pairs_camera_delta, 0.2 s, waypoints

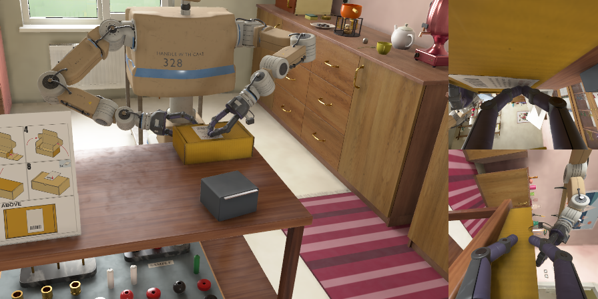R -109 -77 1584, 99 13 8, 15 -82 -55, 18, tips 0 -18 146, 0 17 146. L -39 -54 1476, -71 70 -9, 50 41 -76, 0, tips 0 4 144, 0 -8 145. Base. Camera 1497, 6 -89 -44

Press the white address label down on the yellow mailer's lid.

R: position x=+0 y=+0 z=-1 rotation rx=+0.0 ry=+0.1 rz=+0.0 grip=+1 thumb thumb_x=+0 thumb_y=+0 thumb_z=+0 index index_x=+0 index_y=+0 index_z=+1 | L: position x=-6 y=+1 z=+18 rotation rx=+0.8 ry=+0.3 rz=-0.4 thumb thumb_x=+0 thumb_y=-19 thumb_z=-11 index index_x=+0 index_y=+29 index_z=-17 | base forward=+0 left=+0 turn_left=+0.0
